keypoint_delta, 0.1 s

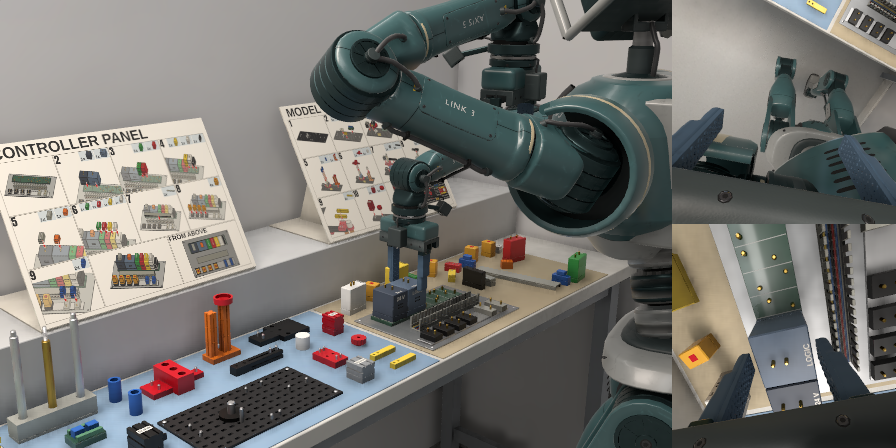R 140 543 1503, 0 100 0, 71 0 -70, 59. L 243 221 1140, 0 100 0, 53 0 85, 110. Base. Camera 1416, 0 28 96, 100 0 0

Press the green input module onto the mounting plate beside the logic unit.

R503483502500501499499501499 L500500500
